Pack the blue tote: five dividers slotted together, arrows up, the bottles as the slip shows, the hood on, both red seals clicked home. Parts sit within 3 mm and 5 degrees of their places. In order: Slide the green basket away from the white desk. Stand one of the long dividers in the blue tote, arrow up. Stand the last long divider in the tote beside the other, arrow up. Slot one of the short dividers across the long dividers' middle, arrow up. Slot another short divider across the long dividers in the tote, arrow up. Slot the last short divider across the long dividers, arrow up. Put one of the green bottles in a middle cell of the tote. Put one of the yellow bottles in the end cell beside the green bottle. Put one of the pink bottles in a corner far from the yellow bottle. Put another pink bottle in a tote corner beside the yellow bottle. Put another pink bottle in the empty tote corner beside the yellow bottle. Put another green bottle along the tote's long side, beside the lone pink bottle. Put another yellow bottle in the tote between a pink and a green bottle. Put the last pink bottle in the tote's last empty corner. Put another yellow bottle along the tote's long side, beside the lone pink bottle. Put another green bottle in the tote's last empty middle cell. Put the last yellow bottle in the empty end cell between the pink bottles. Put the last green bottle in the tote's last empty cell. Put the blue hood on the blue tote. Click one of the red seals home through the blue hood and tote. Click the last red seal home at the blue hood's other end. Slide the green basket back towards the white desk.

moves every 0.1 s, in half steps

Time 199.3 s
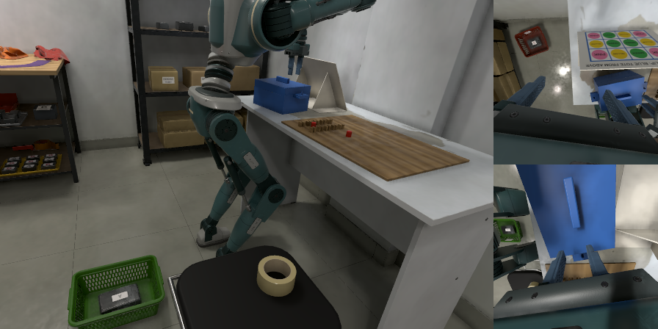C525 R565548594501600500579499561039e599471531 L571505685500600500514500401110e496460682

R558510380498492501500e523500369
R558510380498492501500e513508363
R558510380499492498500e500512360
R558510380499492498500e487516356
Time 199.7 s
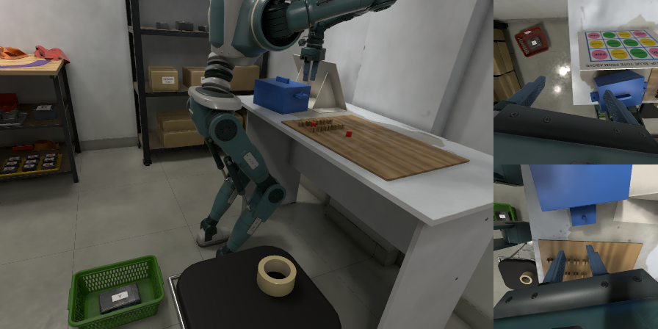C525 R577550569500600500575499566039e603472502 L571505685500600500514500401110e496460682

R560510380498492501500e473520354
R560510380498492501500
R560510380497492499500
R558510380499492498500
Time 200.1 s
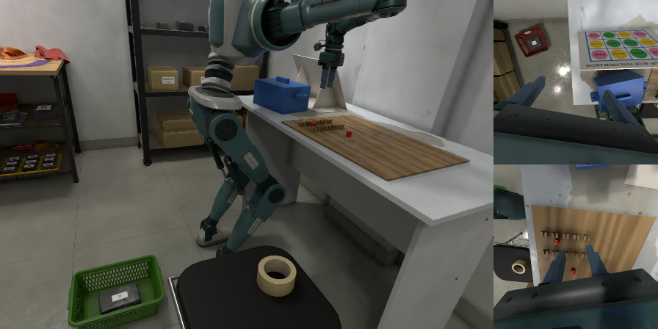C525 R589552544500600500572500570039e595478472 L571505685500600500514500401110e496460682

R558508380497492499500
R558508380497492499500
R556508386497492499500
R547508404497492499500
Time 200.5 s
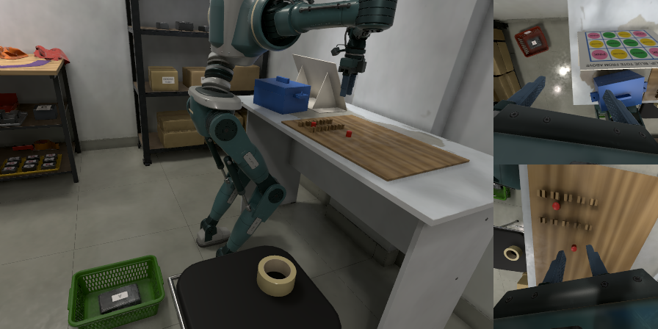C525 R600553523500600501568500573039e578488450 L571505685500600500514500401110e496460682

R537506427
R521504458
hold
R501502497500500500500
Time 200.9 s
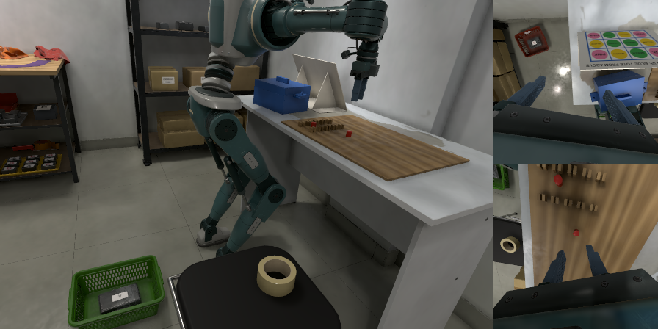C525 R606554510500600500566500575039e572492444 L571505685500600500514500401110e496460682

hold
hold
R501532502500500500494
R501564502
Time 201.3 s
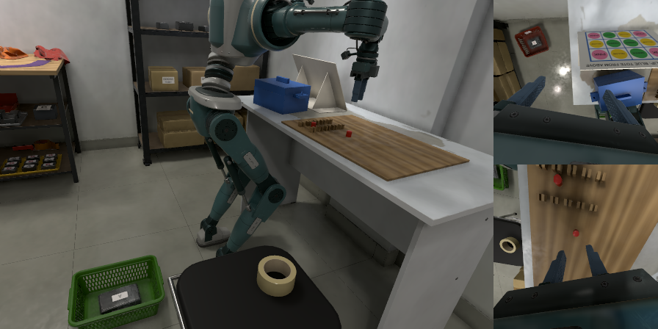C525 R606556510500600500566500575034e572492444 L571505685500600500514500401110e496460682

R501584502
R501588502
R499588503
R499582503
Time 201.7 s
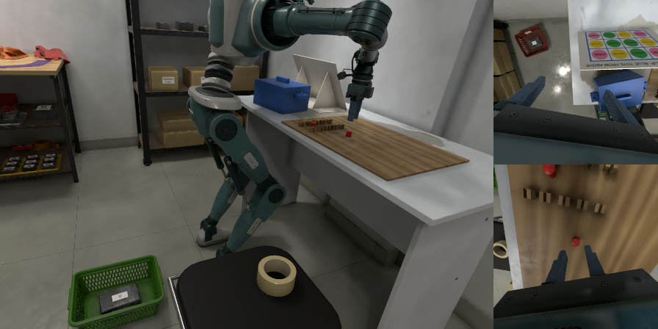C525 R606572511500600500566500575033e576494447 L571505685500600500514500401110e496460682

R499572503e519520515 Le502500499
R500558500500500500476e513522511
R500534500
R501512502
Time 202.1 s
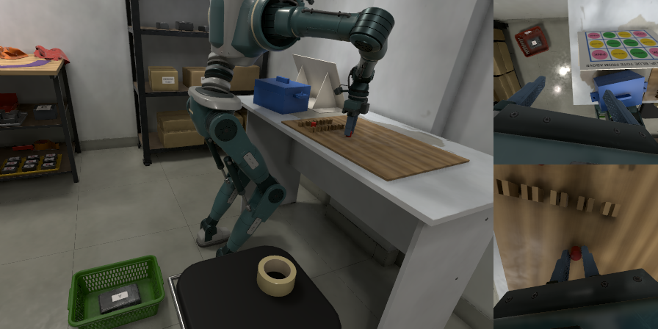C525 R606587511500600499566501575020e580497450 L571505685500600500514500401110e496460682

hold
hold
R501466497
R501428497
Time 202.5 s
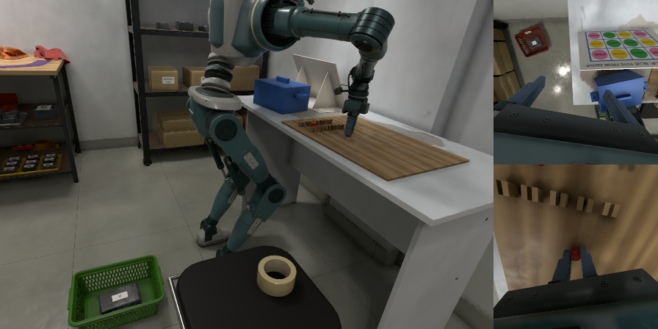C525 R606586511500600499566501576018e579497450 L571505685500600500514500401110e496460682

R500392500
R503378501
R516376510500504500500
R535386520500512500500
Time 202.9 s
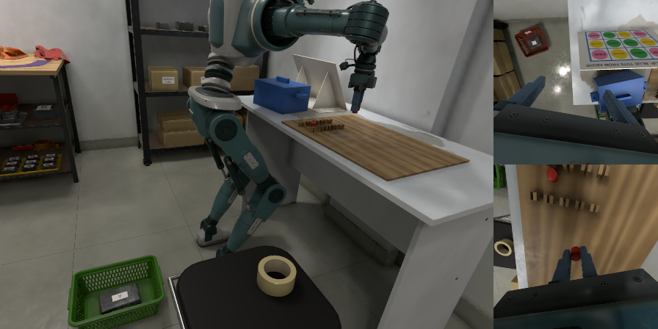C525 R607561512501600500566499575018e574494446 L571505685500600500514500401110e496460682

R566420540498522501500
R587456556499528503500e574464565
R585484555501526502500e568472566
R567494542502522499500e547484552
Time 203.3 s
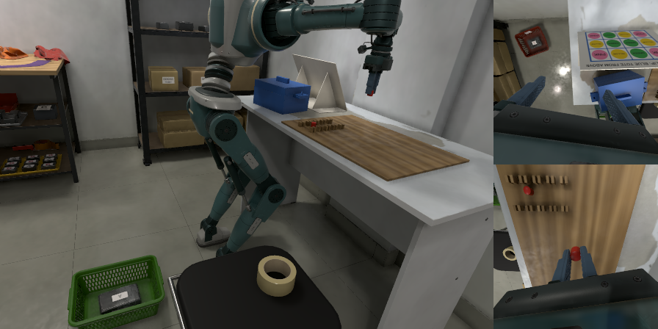C525 R623549521499600500578501562018e586488457 L571505685500600500514500401110e496460682

R536500522e523492527
R513500507501504497500
hold
hold
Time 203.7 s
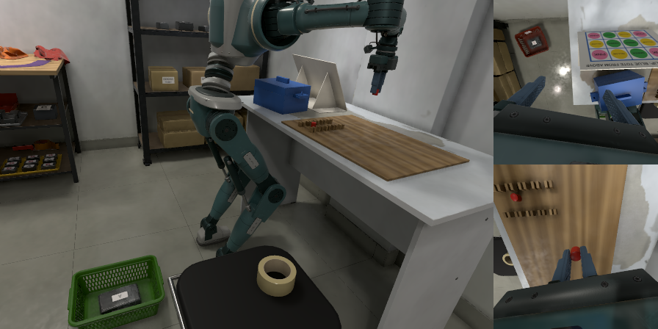C525 R627549524500600500582500558018e589487460 L571505685500600500514500401110e496460682

hold
B499503500
B497507500
B494512500
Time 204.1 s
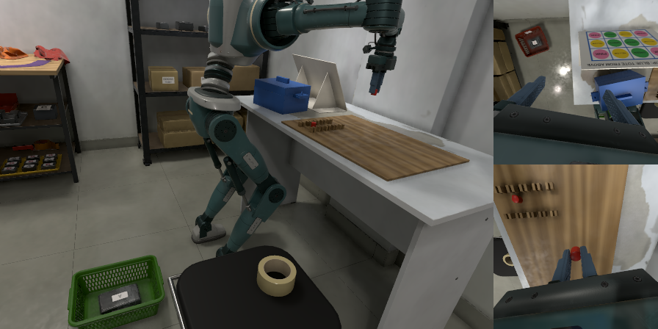C525 R626549525500600500582500558018e588487461 L570505686500600500514500401110e495460683

B492516500
B490521500
B488525500
B486529500
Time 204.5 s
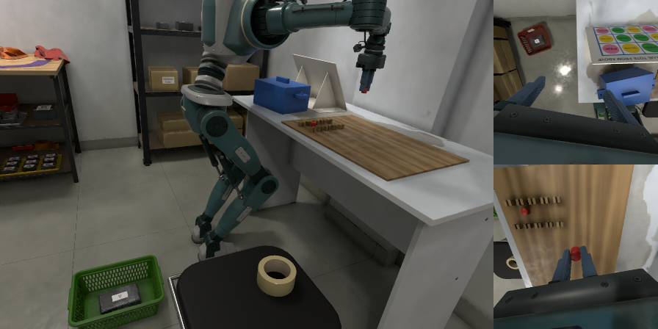C525 R618549532500600500582500558018e581487467 L562505693500600500514500401110e488460689

B485532500
B484534500
B483536499
B482538499
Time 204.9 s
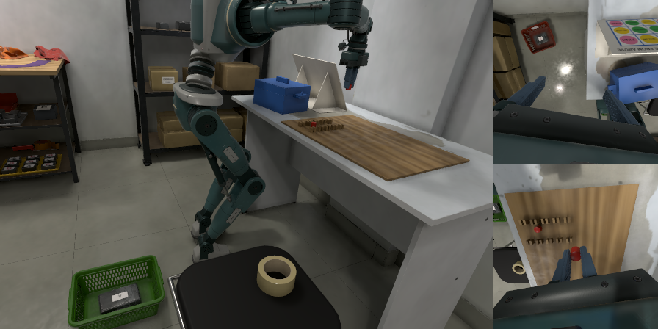C525 R606549543500600500582500558018e569487477 L550505703500600500514500401110e477460700

B482539500
B482539500
B482538500
B482537500
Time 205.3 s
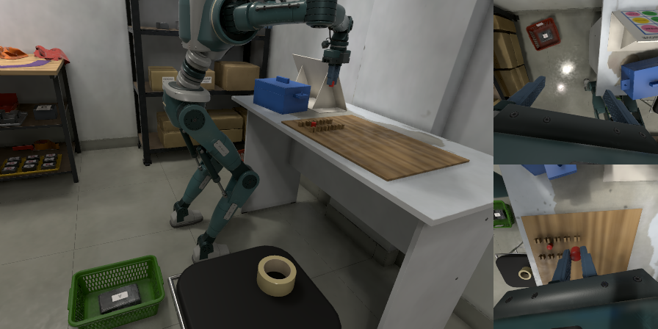C525 R593549555500600500582500558018e555487489 L537505715500600500514500401110e463460712

B483535500
B485533500
B486531500
B487527500
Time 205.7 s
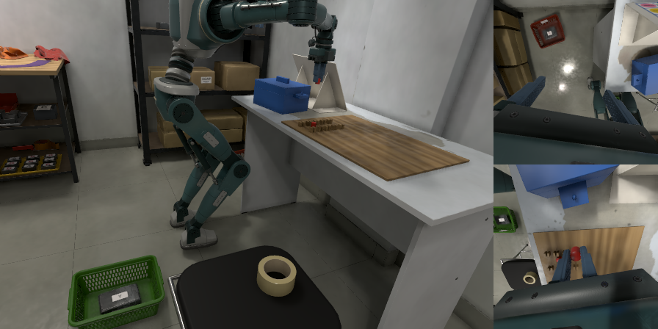C525 R582549564500600500582500558018e544487500 L527505724500600500514500401110e452460722

B489523500
B491519500
B493515500
B496510499
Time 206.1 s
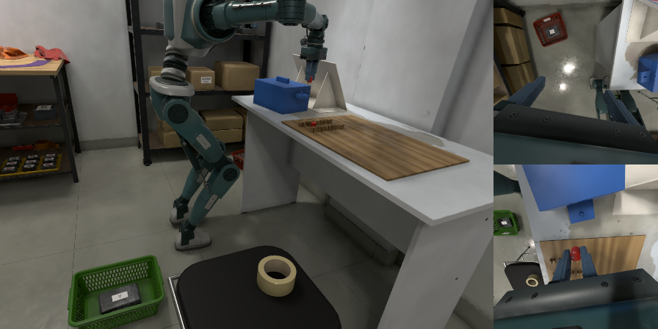C525 R575549570500600500582500558018e537487506 L519505731501600500514500401110e445460728

hold
B501504500
B504510500
B507519500
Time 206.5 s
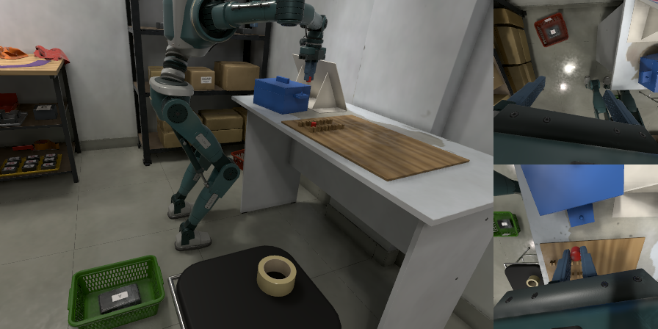C525 R575549572500600501582499558018e536487508 L519505732500600500514500401110e444460731

B510526499
B512528499
B511526499
B508520500
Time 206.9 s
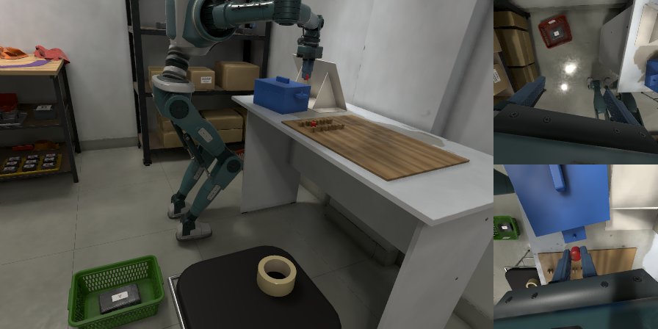C525 R574549585500600500582500557018e536487520 L519505746500600500514500401110e444460743

B504510500
hold
hold
hold
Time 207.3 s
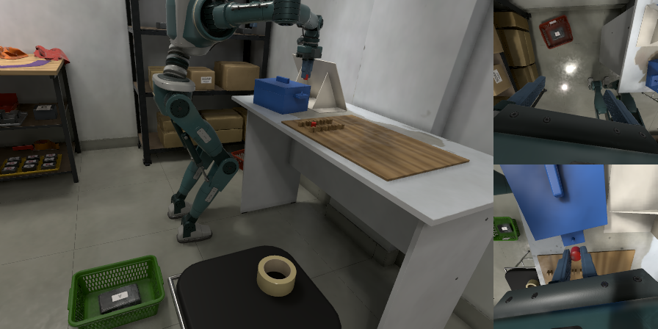C525 R574549586500600500582500557018e536487523 L519505747500600500514500401110e444460745

hold
hold
hold
R496530497
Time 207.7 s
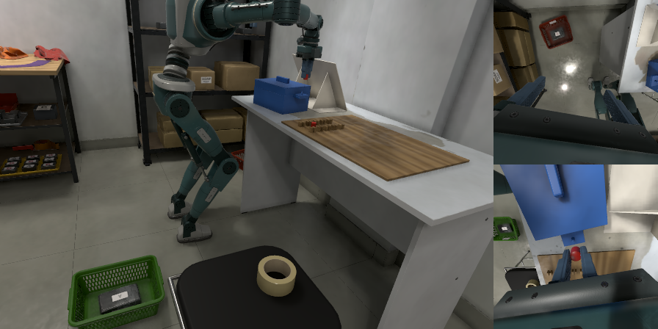C525 R574549586500600500582499557018e535487523 L519505747500600500514500401110e444460745

R492558497
R491566496
R495556498
R497542499
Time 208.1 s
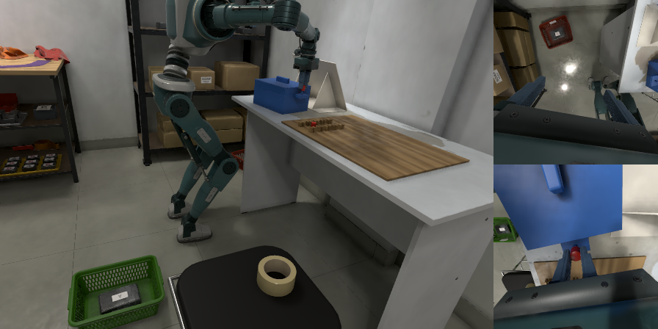C525 R573562586500600500582500557018e536491523 L519505747500600500514500401110e444460745

R500530500
R500524500
R500524500
R500524500
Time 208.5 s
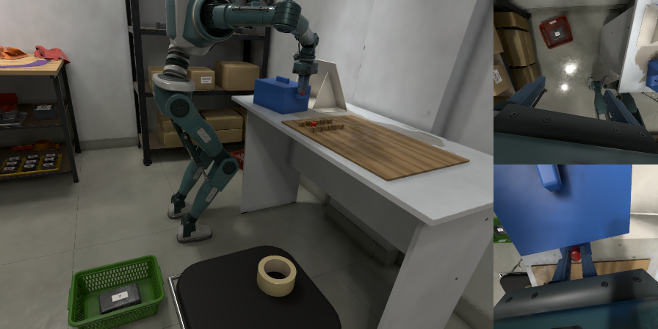C525 R573566586501600500582499557018e536492523 L519505747501600500514500401110e444460745

R500530500
R499532498
R500528500
R500516500
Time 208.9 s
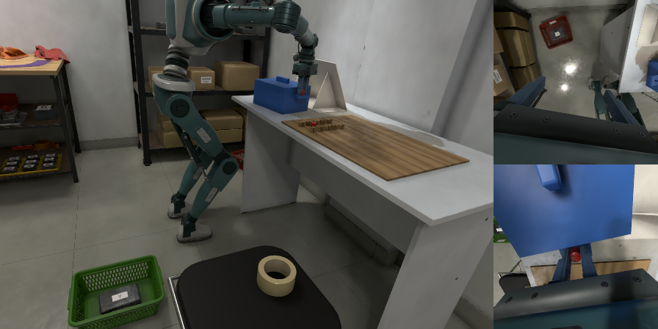C525 R573567586501600500582499557018e537493523 L519505747501600500514500401110e444460745

R500502500
R500498500
R500494500
hold
hold
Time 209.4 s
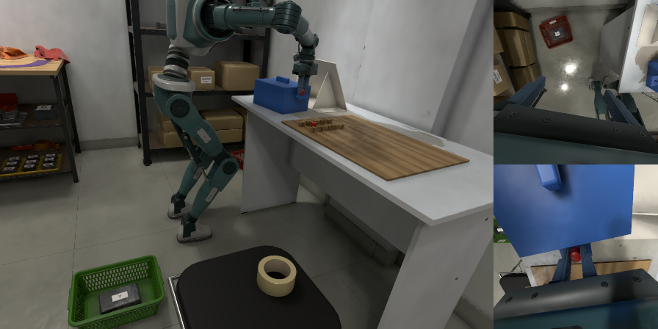C525 R573567586500600500582500557018e536493523 L519505747500600500514500401110e444460745

R500496500500500500514
hold
R499484498
R500466500
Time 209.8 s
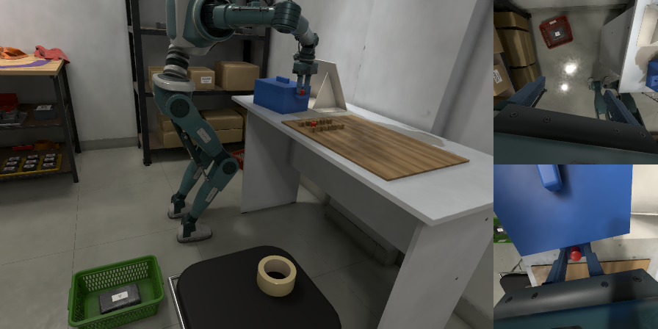C525 R573565586501600500582499557032e536492523 L519505747500600500514500401110e444460745

R500446500e496480497
R500434500e494472496
R500438500e493476495
R499452498e497492499
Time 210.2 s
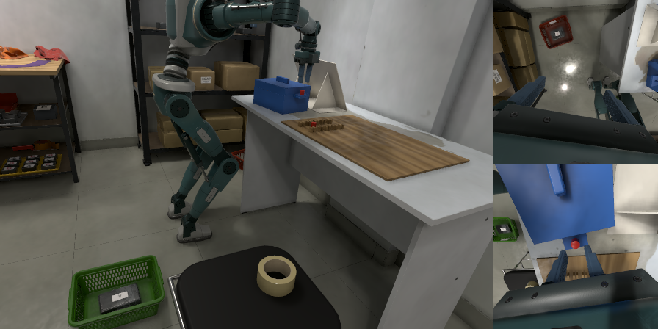C525 R573553586501600501582499557032e535488522 L519505747500600500514500401110e444460745

R500472500e501496502
hold
hold
hold
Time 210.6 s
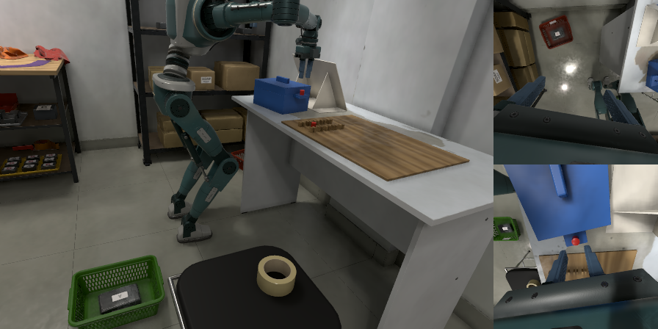C525 R573549586500600500582500557032e535487522 L519505747500600500514500401110e444460745

hold
hold
hold
R501500497
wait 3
